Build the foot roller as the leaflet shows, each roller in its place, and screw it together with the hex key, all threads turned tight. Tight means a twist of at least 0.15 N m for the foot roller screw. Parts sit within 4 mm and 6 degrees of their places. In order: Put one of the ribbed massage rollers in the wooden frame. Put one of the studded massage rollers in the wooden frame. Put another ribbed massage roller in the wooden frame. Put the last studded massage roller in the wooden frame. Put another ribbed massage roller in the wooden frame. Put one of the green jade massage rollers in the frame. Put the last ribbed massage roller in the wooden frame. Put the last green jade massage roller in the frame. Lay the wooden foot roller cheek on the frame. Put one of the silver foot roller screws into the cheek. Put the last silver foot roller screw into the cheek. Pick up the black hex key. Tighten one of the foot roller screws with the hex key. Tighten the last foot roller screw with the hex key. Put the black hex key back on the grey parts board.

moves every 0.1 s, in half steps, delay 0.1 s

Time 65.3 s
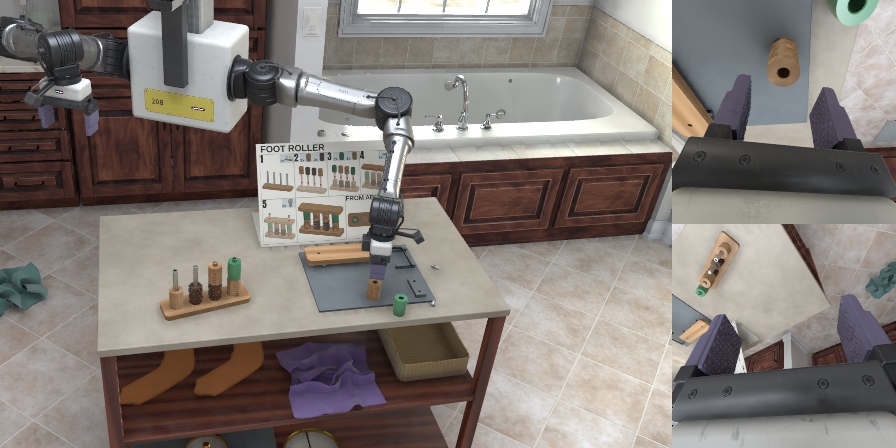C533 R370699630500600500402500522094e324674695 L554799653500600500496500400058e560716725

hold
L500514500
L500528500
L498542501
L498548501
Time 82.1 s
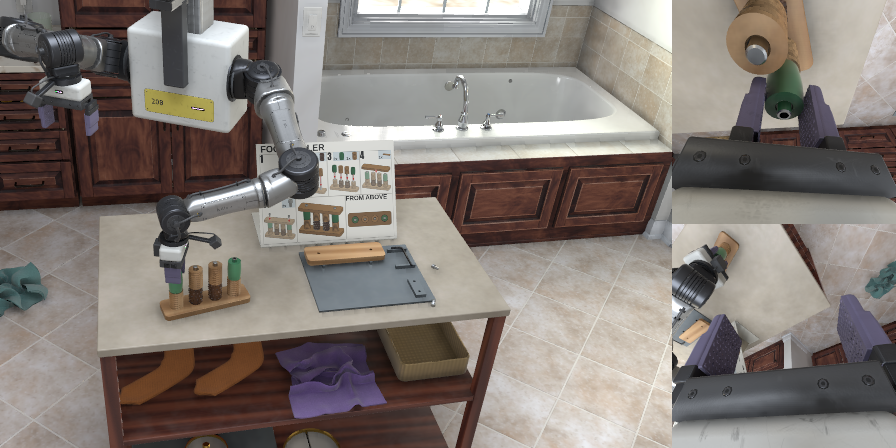C533 R370699630500600500402500522094e324674695 L426796628500600500496500400040e498735663

hold
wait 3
L500476500
L504454503500500500540e510472497
L528444515500498500540e536462505
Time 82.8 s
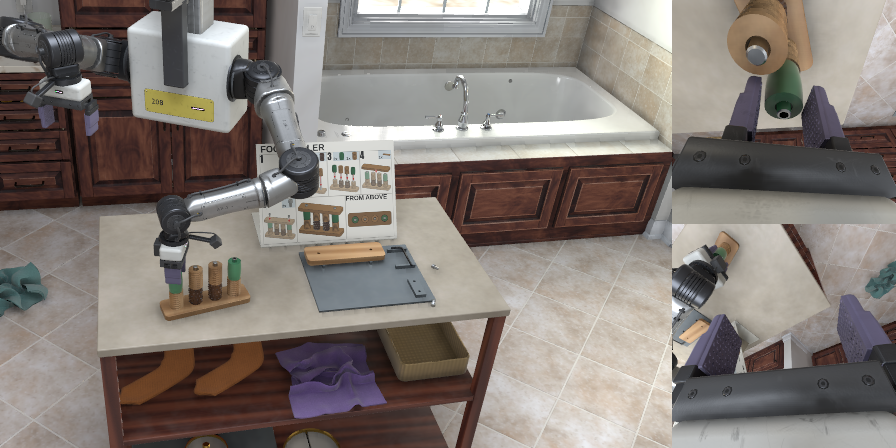C533 R370699630500600500402500522094e324674695 L426793628500600500496500400041e499732662

L558452532500496500540e565468519
L588478553500494500540
L607506564500494500540
L616520568502494499500
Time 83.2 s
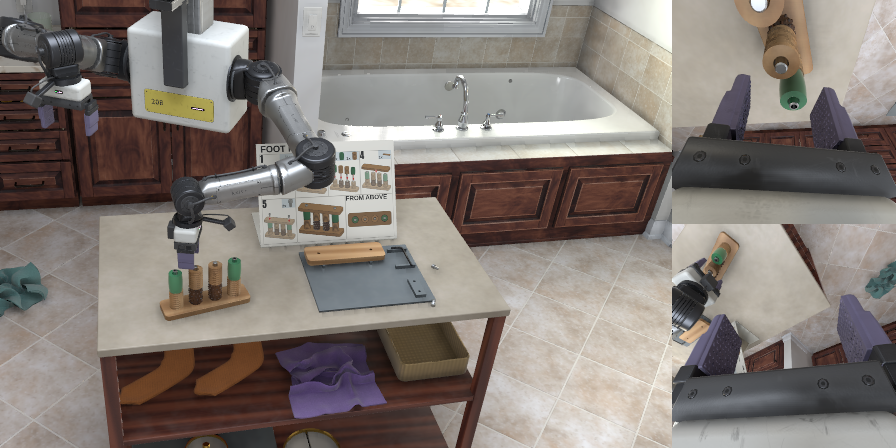C533 R370699630500600500402500522094e324674695 L439786636500600499500499400068e517728670

L616522568502492499500
L616522568500492500500
L616522568500492500500
L617522563502492499500
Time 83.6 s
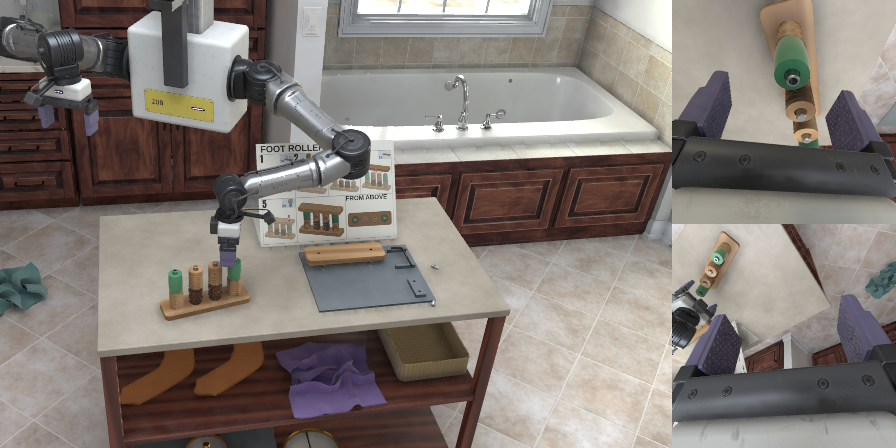C533 R370699630500600500402500522094e324674695 L463790650500600499505499400094e538727687

L621522557502492499500
L624522553500492500500
L625520550500492500500
L624520553500492500500
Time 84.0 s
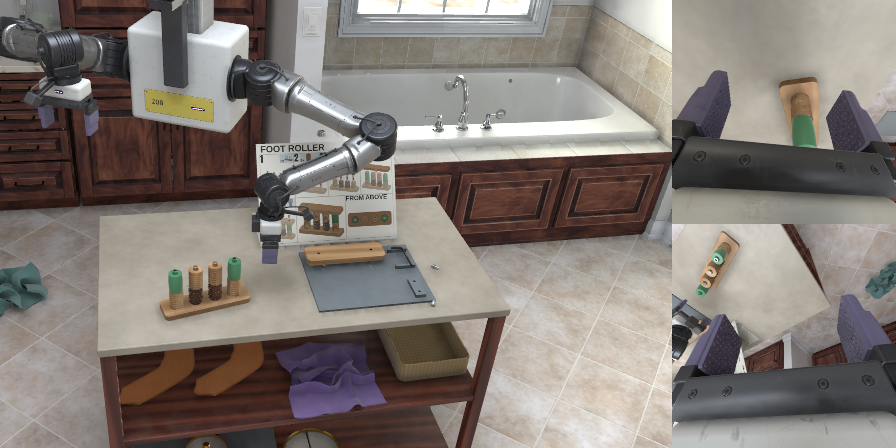C533 R370699630500600500402500522094e324674695 L489795662500600499511499401094e554722710

L619520558500492500500
L616520564502494499500
L612520570502494499500
L608520576500492500500e519460602
